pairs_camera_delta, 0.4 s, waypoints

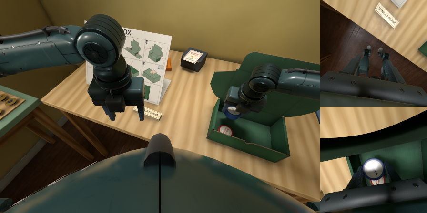R 289 19 553, 8 45 89, 92 31 -23, 56. L -91 26 385, 0 61 79, 100 1 -1, 69. Base. Head 0 52. Camera 527, 0 -62 -79

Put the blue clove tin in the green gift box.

R: position x=-1 y=+31 z=+39 rotation rx=+0.1 ry=-0.1 rz=+0.0 grip=-6 | L: position x=+0 y=+0 z=+1 | base forward=+0 left=+0 turn_left=+0.0 | head pan=+0.0 tilt=-0.1
